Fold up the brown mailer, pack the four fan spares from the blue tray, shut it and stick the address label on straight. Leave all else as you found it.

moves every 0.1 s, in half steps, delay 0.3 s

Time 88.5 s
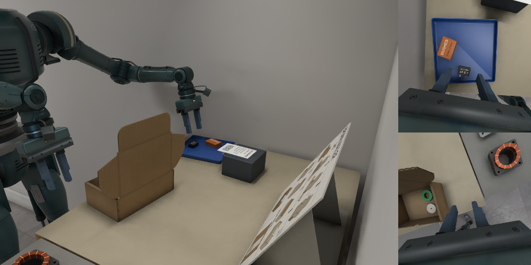C522 R416609435525596491438509422034e361532382 L496624566521597484442499419056e419577610

L497556497
L499546498500500500500
L500538500
L500532500
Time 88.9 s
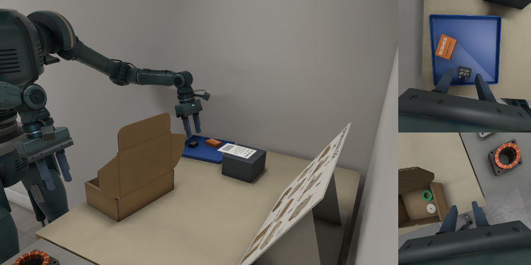C522 R416609435525596491438509422034e361532382 L495630565521596485442500419050e418579609

L500518500
L500506500
hold
hold
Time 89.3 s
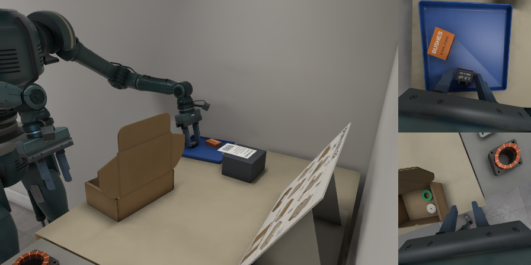C522 R416609435525596491438509422034e361532382 L495639565521597485442500419050e417582607

L500500500500500500460
L500500500500500500460
L500500500500500500460
L500500500500500500462
L500494500
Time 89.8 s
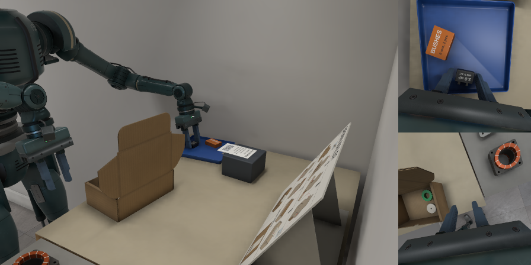C522 R416609435525596491438509422034e361532382 L495639565521596485442500419047e417582607

L500464500
L500430500
L499406498
L496400489
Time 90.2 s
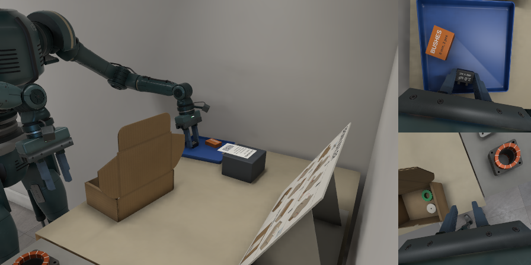C522 R416609435525596491438509422034e361532382 L495639565521597485442500419037e417582607

L487414460
L477438427
L472468408501502502500
L468490399
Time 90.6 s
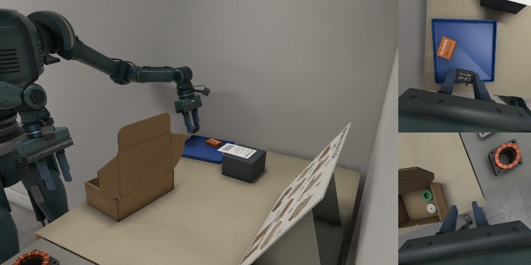C522 R416609435525596491438509422034e361532382 L495621564522596485442500419037e419576610

L469498394500502500500
L467500395
L467500395498502501500
L467502395498502501500
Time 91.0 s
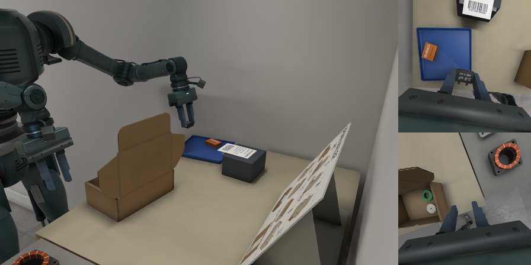C522 R416609435525596491438509422034e361532382 L488612543521597485441500419037e425579599

L469502396
L467500397500502500500
L467500397
L467500395500502500500
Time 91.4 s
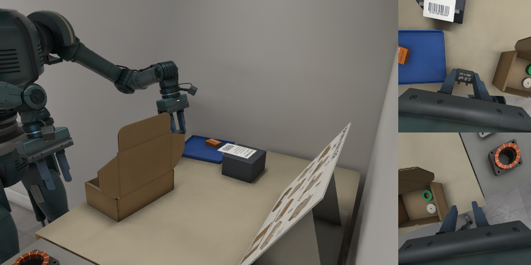C522 R416609435525596491438509422034e361532382 L482612523521597484440500420037e428582589

L467502395
L467502397499502498500
L468506399
L470516404498502501500
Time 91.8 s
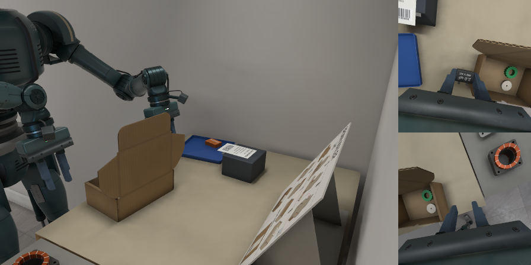C522 R416609435525596491438509422034e361532382 L475612500521597484440500420037e431584571

L478546431e488504451
L488576464e483516479
L495594487
L499594498
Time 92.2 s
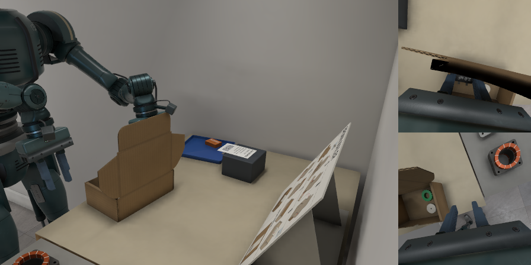C522 R416609435525596491438509422034e361532382 L468614478521597484439500421037e430583553

L501574502
L501548502
L500524500
hold
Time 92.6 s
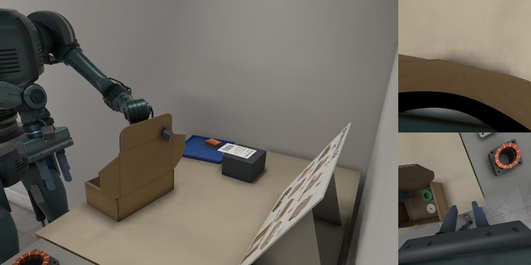C522 R416609435525596491438509422034e361532382 L466633473520597484438500421037e426588550

hold
hold
L500500500502500499514
hold
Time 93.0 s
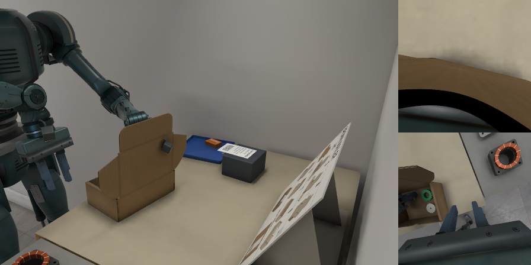C522 R416609435525596491438509422034e361532382 L466639473521596483438500421037e424589550

L500500500500500500500
hold
L500482500
L500450500
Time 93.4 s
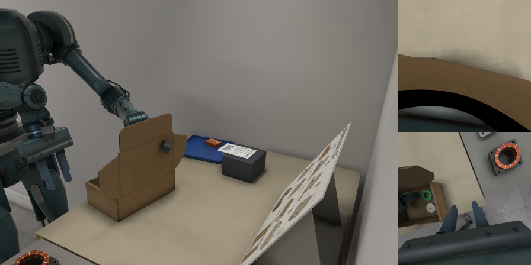C522 R416609435525596491438509422034e361532382 L466639473521597484438500421051e424589550

L500420500
L501404502
L508408514500494500500
L519424538500484500500
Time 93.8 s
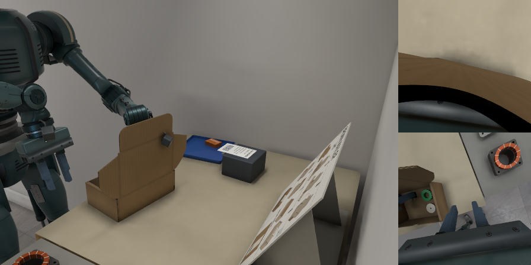C522 R416609435525596491438509422034e361532382 L466632473521596484438500421051e425588550

L531450559501474502500e519484533
L538478573501468502500
L543494580500466500500
L542502583500464500500
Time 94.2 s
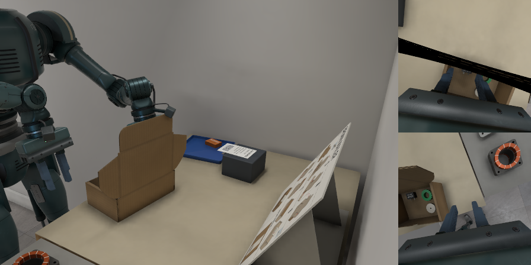C522 R416609435525596491438509422034e361532382 L469614478522596485445500416051e430583552

L542500583500464500500
L542500583500464500500
L544500582500466500500
L542502583501464502500
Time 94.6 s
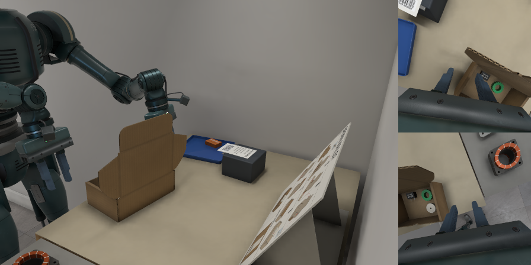C522 R416609435525596491438509422034e361532382 L478612496525596491469500405051e431583562

L542502583501464502500
L542500583502464499500
L542500583502464499500
L542500583500464500500e504488533
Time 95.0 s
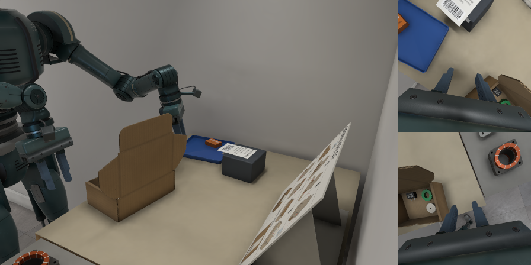C522 R416609435525596491438509422034e361532382 L487612514526597498496499400051e431583571

L542500583500464500500e504486533
L542498583500466500500
L539500581500466500500
L539500581500464500500
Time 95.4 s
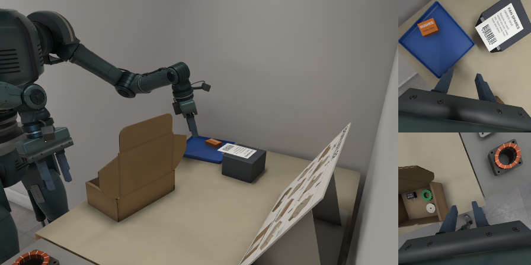C522 R416609435525596491438509422034e361532382 L497612532525597506523500403051e431582578

L539500581500464500500
L542498583500464500500
L541504581500464500500
L539512579502466499500
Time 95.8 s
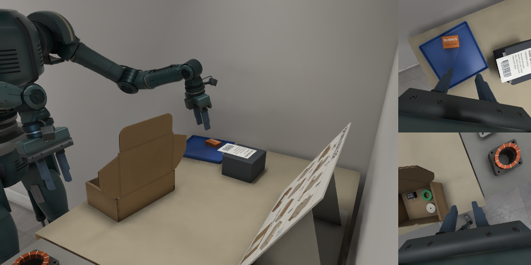C522 R416609435525596491438509422034e361532382 L506612550522597512548500412051e432579582

L531534565502472499500
L519564538499484498500
L508564516499494498500
L501534504502498499500
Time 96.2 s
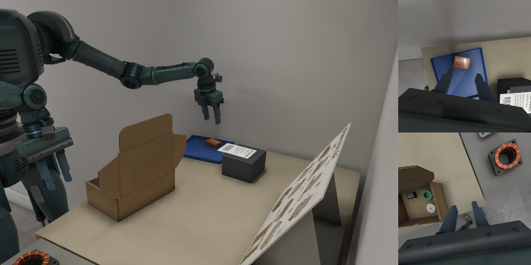C522 R416609435525596491438509422034e361532382 L515615569518597518571500429051e435574583

hold
L499500498
hold
L500516500500500500525
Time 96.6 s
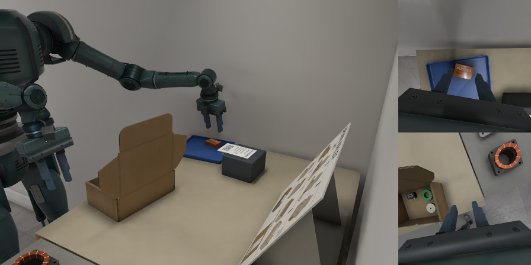C522 R416609435525596491438509422034e361532382 L516624571518597519573500432051e434575582

L499542503
L499556503
L499552503
L500542500
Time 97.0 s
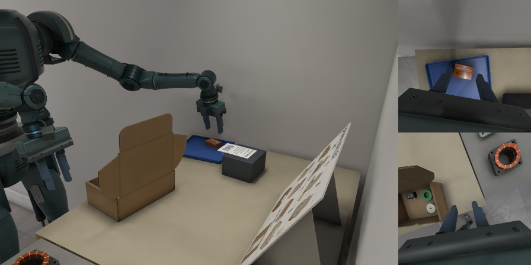C522 R416609435525596491438509422034e361532382 L516626571518597519573500432060e434576582

L500534500
L500524500
L500512500
hold
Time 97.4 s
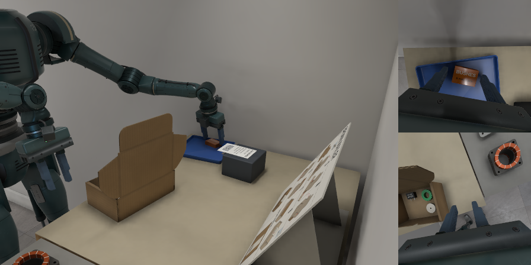C522 R416609435525596491438509422034e361532382 L516637572518597519573500432076e433578579

hold
hold
L500500500500500500460
L500500500500500500460
L500500500500500500460
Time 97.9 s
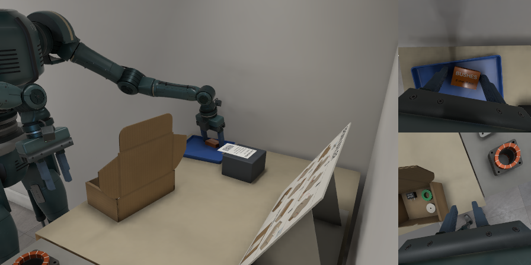C522 R416609435525596491438509422034e361532382 L516639572518597519573500432076e433578578

L500500500500500500460
L500500500500500500490
L500500500500500500490
L500480500500500500490
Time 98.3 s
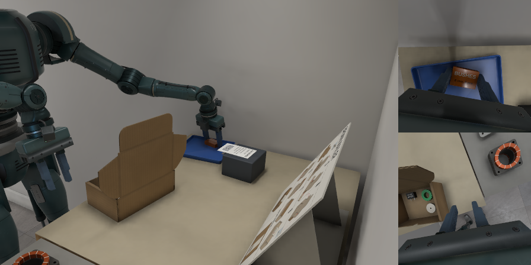C522 R416609435525596491438509422034e361532382 L516639572518597519573500432056e433579578

L500446500
L498416501e504482528
L497398497500502500500e507474529
L486404480500512500500
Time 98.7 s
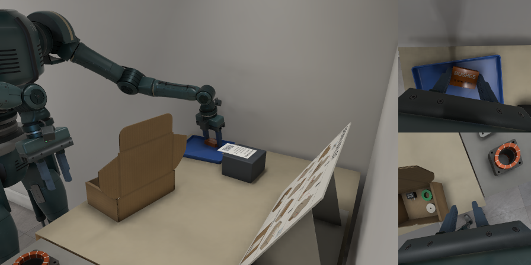C522 R416609435525596491438509422034e361532382 L516638572518597519573500432055e433578579

L467426453498524501500
L451456433501532502500
L446482426501536502500
L445496422500538500500
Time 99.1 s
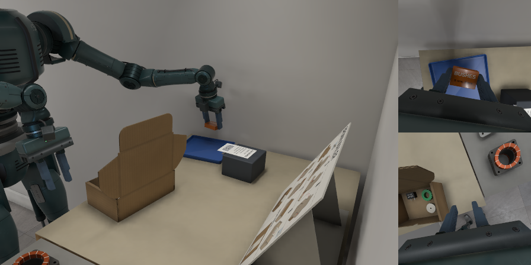C522 R416609435525596491438509422034e361532382 L514618570519596518571499429055e434575585

L445500422500540500500
L444502421501540502500
L444502421499538503500
L444502421498538501500
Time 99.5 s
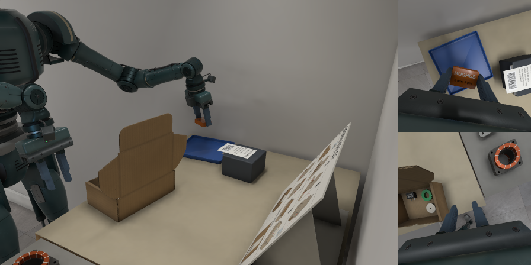C522 R416609435525596491438509422034e361532382 L503612555524596513550499413055e430580587

L443502423500538500500
L445502422500538500500e498508484
L444502421500538500500
L445500422500538500500
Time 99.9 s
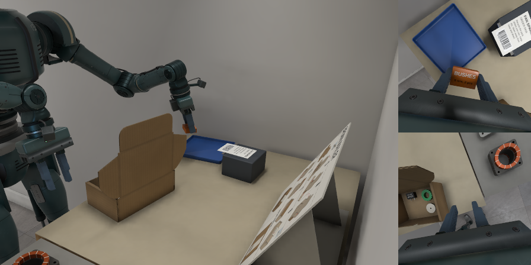C522 R416609435525596491438509422034e361532382 L491612537526596505522500403055e428584585

L443500423501538502500
L443500423501538502500
L443502423500538500500
L442502421500538500500
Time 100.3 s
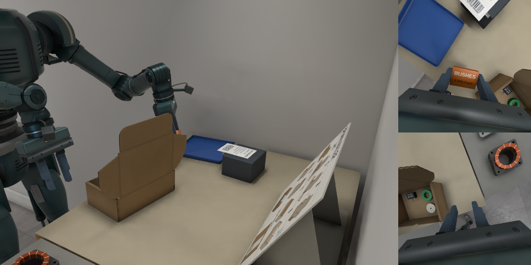C522 R416609435525596491438509422034e361532382 L479612520527596498493500400055e427586580

L443500423500538500500
L443502423498538501500
L443506423498538501500
L454528434500532500500
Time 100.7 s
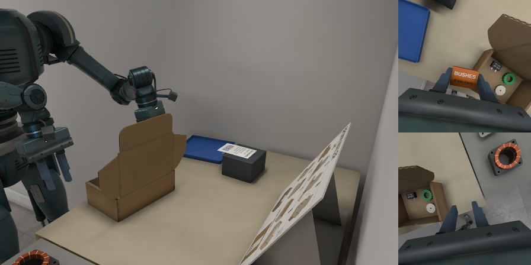C522 R416609435525596491438509422034e361532382 L466613503525597491465500406055e427588572

L471562457500520500500
L484588480500510500500
L495598493
L500586500e482520513
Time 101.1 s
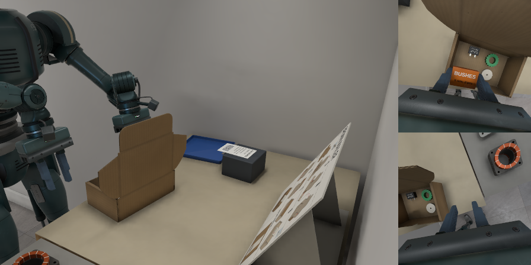C522 R416609435525596491438509422034e361532382 L454615487521597485441500419055e426589563

L500562500
L501536502
L500514500
hold
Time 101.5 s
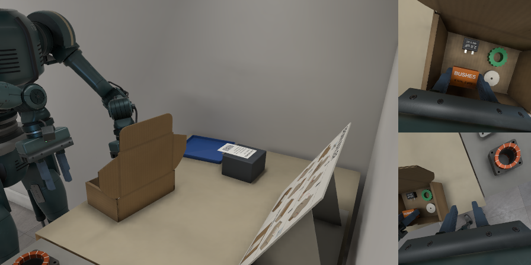C522 R416609435525596491438509422034e361532382 L452634484520597484437500422055e421594564

hold
hold
L501500502500500500514
hold
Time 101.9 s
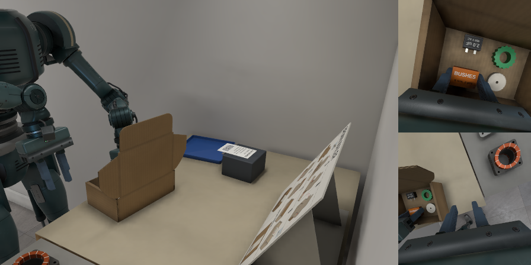C522 R416609435525596491438509422034e361532382 L452639484521597484437500422055e420596564

L500500500
hold
L500482500
L500452500
L500424500
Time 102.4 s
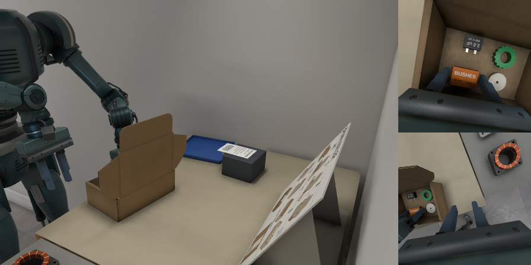C522 R416609435525596491438509422034e361532382 L452639484521597484437500422069e420596565

L500408500
L507406508497500499500
L524412519496500495500
L545430534493500492500
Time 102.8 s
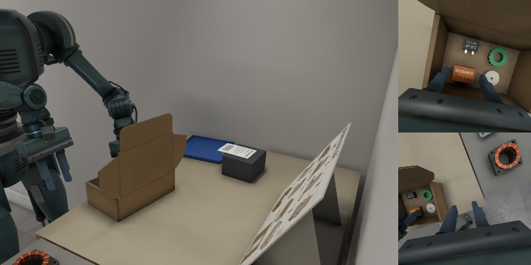C522 R416609435525596491438509422034e361532382 L452630484521596484437500422069e422593564

L564452546489500487500
L559474542491500486500
L529488521
hold
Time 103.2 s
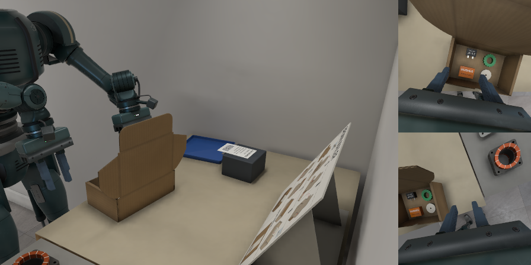C522 R416609435525596491438509422034e361532382 L458611488524595480437500422069e428588566

hold
L500502500
hold
hold
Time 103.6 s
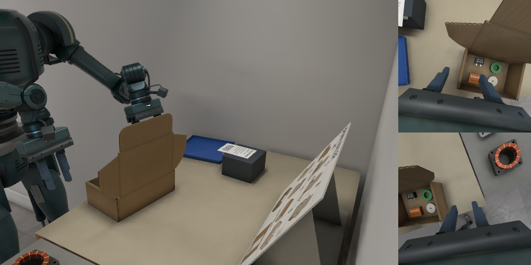C522 R416609435525596491438509422034e361532382 L465607494530593476437500422069e428586572

L498502501
hold
hold
hold
R501500502 L501500504 B500500499
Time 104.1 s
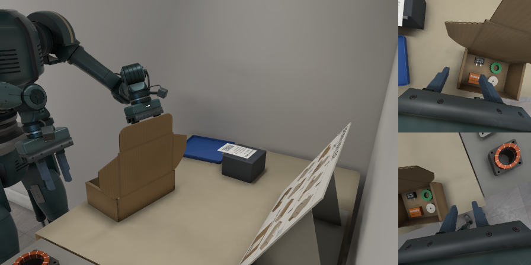C522 R416609435525596491438509422034e361532382 L465608494530593477437500422069e428587572

R503500507500498500500 L500500511 B501500495
R508500514500496500500 L499500520500496500500 B502499491
R511500517500494500500 L497500527500494500500 B503499487
R510500522500494500500e528490511 L498502533500494500500 B504498484
R512500525500492500500 L497500537500492500500 B505498481
R514500525500492500500 L498500539500492500500 B505498480
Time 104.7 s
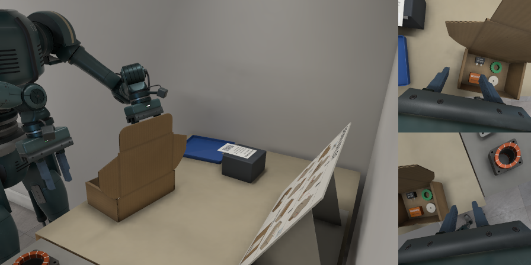C522 R416609435525596490438509422034e361532382 L465608494530593476437500422069e429587573

R511502524500494500500 L499502537500494500500 B504499481
R511500524500494500500 L498500533500494500500 B504499484
R510500520500494500500 L497500527500494500500 B503499487
R507500512 L499500520 B502499490
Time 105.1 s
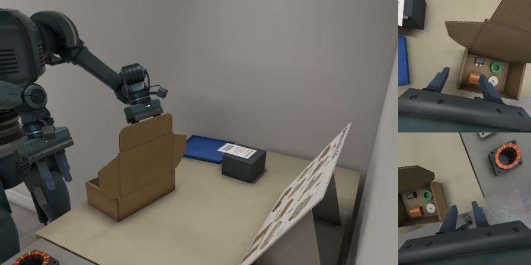C522 R416609435525596490438509422034e362531382 L465608494530592476437500422069e432587573

R502500506 L499500509501498502500
hold
hold
hold
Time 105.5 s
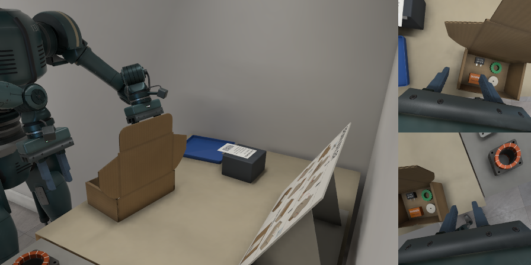C522 R416610435525596490438508422034e362531382 L465608494530592476436500423069e434588574

hold
R508498516503500501466 L503518503492500490461
R517496534506500500500 L506538504484502480500
R522496541506500500500 L508552503483502479500
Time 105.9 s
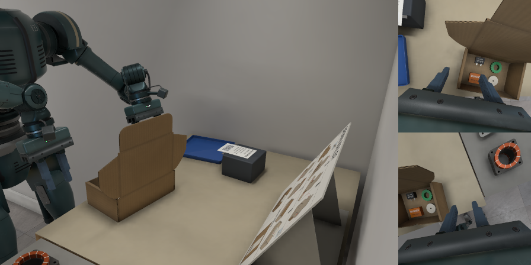C522 R416609435525596490438509422034e362531382 L465608494529593476437500422069e434588574

R522496541506500500500 L509558496484502480500
R521498539506500500500 L510562492488502485500
R520496535506502500500 L509560495492500490500
R511498524 L507562495493500492500
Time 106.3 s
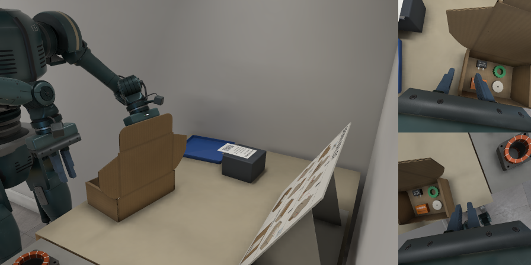C522 R420609442525597494437511423009e367531385 L466617495540585467436500423042e429591581

L503558497493500494500
L499534498
L500512500499500498500
hold
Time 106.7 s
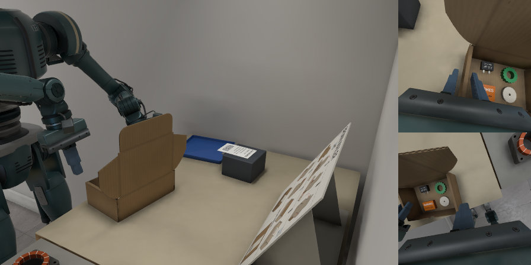C522 R423608448525597497437514424000e373532388 L468632493546579461436500423030e420596586

hold
L500498500
hold
R502498499 L500496500
L502496499
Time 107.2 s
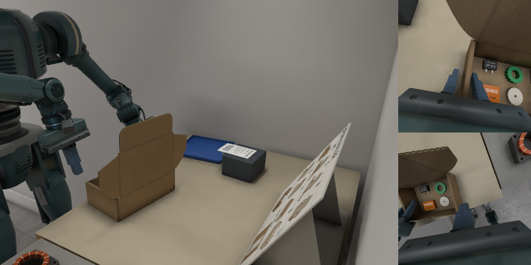C522 R423608448525597497437514424000e373532388 L468633493547579461436500423030e420597586

hold
hold
hold
R507494457509498501500 L500500500500500500470
